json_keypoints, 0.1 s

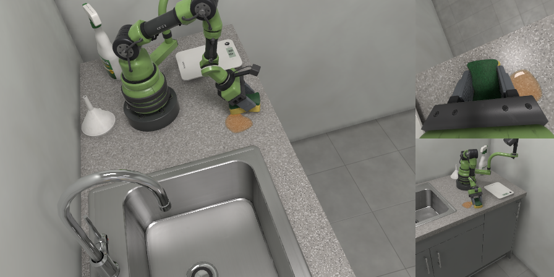R 280 148 943, 45 33 -83, 54 -84 -3, 47. Camera 791 -640 1828, -45 50 -74, 83 53 -15
{"arm": {"points": [225.3, 108.6, 1042.3, 261.7, 175.7, 943.9, 297.8, 119.5, 941.6]}}

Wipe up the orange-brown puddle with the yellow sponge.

{"arm": {"points": [230.7, 83.1, 1034.3, 274.4, 145.1, 935.9, 303.5, 87.3, 933.7]}}
